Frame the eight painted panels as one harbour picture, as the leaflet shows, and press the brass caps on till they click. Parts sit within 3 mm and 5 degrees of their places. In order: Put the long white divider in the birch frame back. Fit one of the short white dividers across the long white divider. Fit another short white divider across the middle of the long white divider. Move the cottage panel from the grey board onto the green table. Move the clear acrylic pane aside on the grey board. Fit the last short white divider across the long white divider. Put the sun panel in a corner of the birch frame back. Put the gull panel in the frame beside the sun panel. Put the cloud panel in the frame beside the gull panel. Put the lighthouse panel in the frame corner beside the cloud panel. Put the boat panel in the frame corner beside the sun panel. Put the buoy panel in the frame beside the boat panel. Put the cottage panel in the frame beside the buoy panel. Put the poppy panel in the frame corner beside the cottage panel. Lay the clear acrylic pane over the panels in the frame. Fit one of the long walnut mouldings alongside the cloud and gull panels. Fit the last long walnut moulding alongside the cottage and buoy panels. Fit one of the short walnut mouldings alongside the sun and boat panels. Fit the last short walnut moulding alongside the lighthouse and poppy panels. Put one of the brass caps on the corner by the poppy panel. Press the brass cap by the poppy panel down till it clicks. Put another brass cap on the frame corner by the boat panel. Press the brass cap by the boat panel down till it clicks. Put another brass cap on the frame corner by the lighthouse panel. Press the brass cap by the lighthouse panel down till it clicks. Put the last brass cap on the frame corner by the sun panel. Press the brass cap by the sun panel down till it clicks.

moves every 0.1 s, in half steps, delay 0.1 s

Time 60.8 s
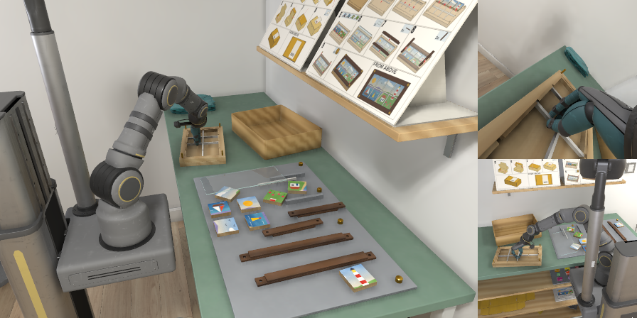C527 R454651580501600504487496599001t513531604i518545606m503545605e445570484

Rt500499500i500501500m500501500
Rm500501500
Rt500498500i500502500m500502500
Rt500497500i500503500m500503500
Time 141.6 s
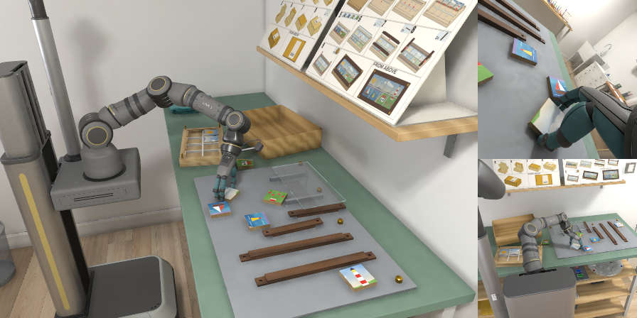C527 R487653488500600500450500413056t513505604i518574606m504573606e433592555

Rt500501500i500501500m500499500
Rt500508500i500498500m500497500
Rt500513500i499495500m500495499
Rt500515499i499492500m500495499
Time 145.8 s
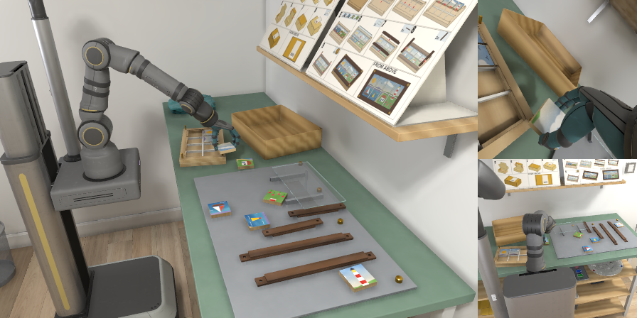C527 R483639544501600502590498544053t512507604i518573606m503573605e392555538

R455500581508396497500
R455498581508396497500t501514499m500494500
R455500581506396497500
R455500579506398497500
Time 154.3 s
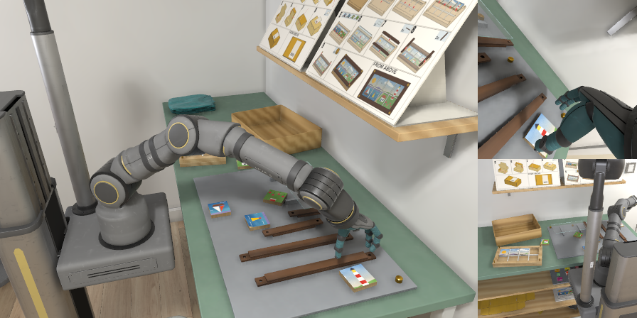C527 R559639402500600500594500534068t513499605i518580606m503579606e471581434

hold
hold
hold
hold
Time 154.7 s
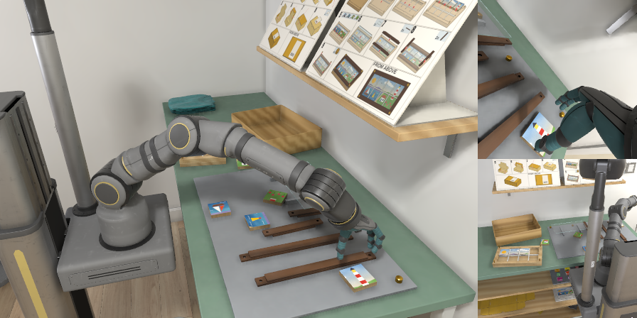C527 R560639402500600500594500534068t513499605i518580606m503579606e472581433

R500508500
R502518498
R502534498
R503548495
R503548495
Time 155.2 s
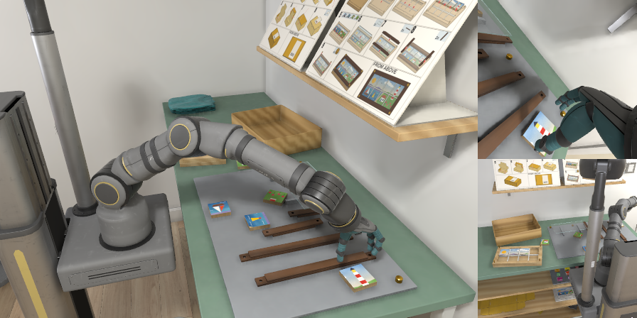C527 R560641401500600500594500534068t513499605i518580606m503579606e472582433

R503542495
R502526498
hold
hold
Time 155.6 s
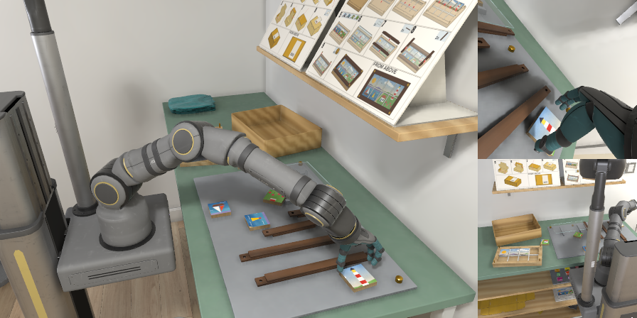C527 R560647401500600500594500534068t513499605i518580606m503579606e473584432

hold
R500500500
hold
R500502500
R500508500
R500518500
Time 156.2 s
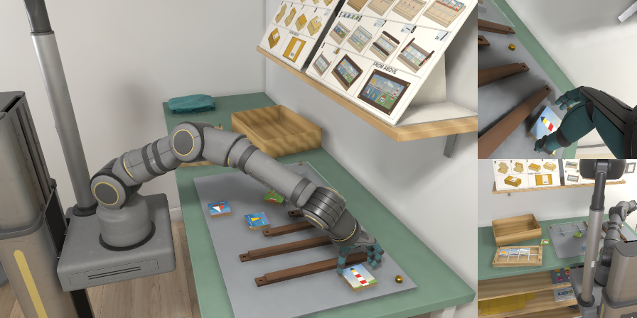C527 R560648401500600500594500534068t513499605i518580606m503579606e473584432

R500524500
R500526500
R500520500
hold
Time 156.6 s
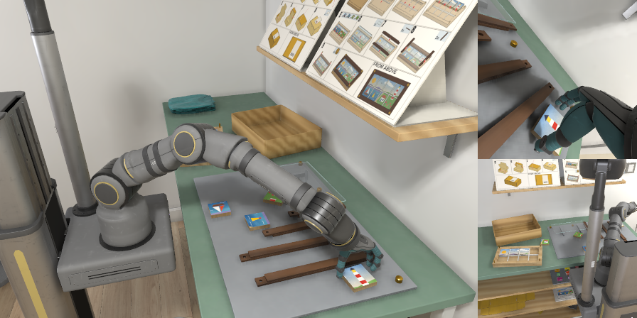C527 R560651401500600500594500534068t513499605i518580606m503579606e474585431

hold
Rt500502500i500499500m500498500
Rt500504500i500497500m500496500
Rt500504500i500497500
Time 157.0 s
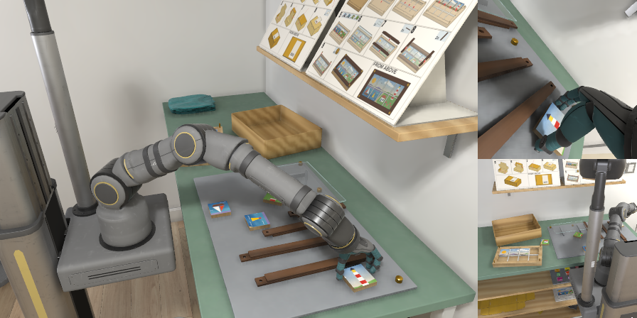C527 R560653401500600500594500534066t513500605i518579606m503578606e474586431

R500500500t500504500i500497500m500496500
Rt500504500i500497500m500495500
Rt500504500i500497500m500495500
Rt500504500i500497500m500495500
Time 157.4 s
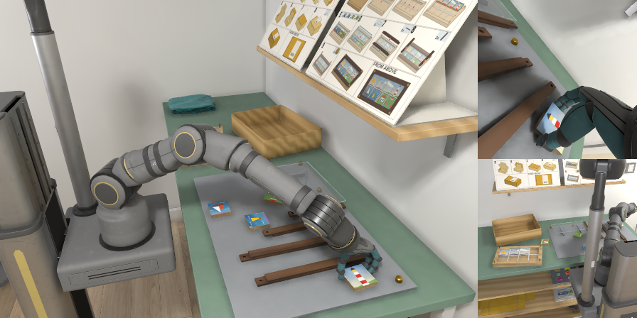C527 R560653401500600500594500534057t513504605i518575606m503573606e474586431

Rt499499500i500497500m500500499
Ri500496500
hold
Rt500502500i500501500m500499500
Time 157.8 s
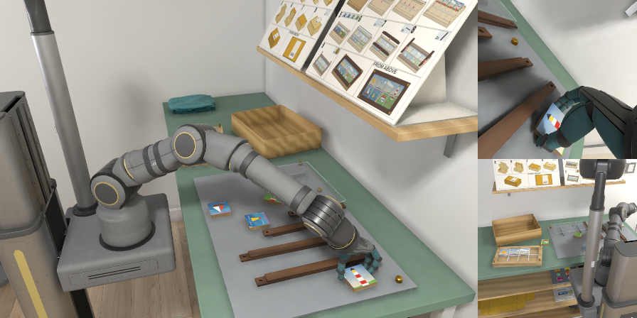C527 R560653401500600500594500534057t513503605i518572606m503573605e474586431

Rt501509500i500498500m500497500
Rt501514500i500494500m501496500
Rt501514499i499492499m501495499
Rt500514499i499491499m500494499
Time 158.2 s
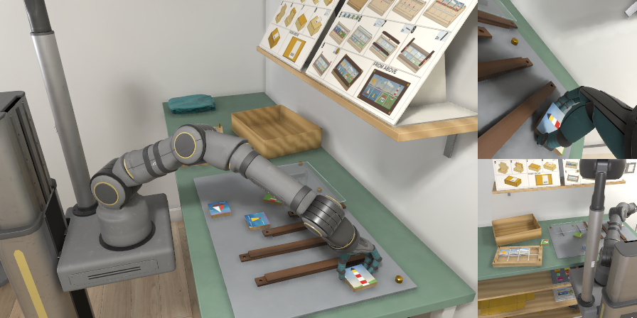C527 R560653401500600500594500534054t513506605i518572606m503572605e474586431

Rm500493499
hold
Ri500491500
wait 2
R500488500
R500472500
R499446504
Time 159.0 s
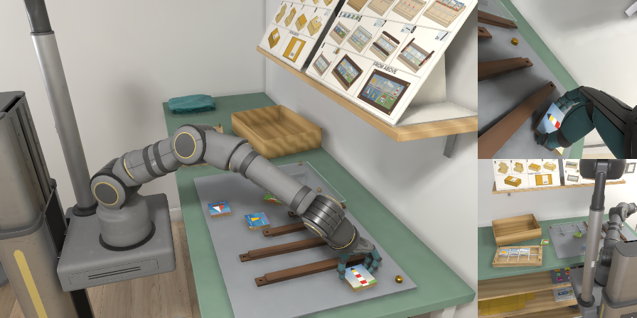C527 R560653401500600500594500534053t513506605i518571605m503571605e474586431

R496424513500504498500
R489422541502520498500
R477436577504540497500
R466460618508562497500
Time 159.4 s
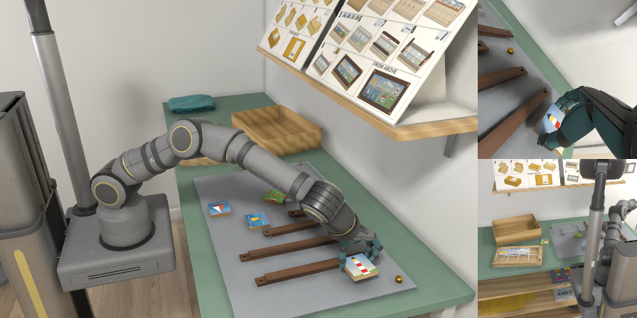C527 R560644402500600500595500532053t513506604i518571605m503571605e472581433

R455478648509578494500e413406629
R447492663509586494500
R444498670509588494500
R444500670511588494500e413476651
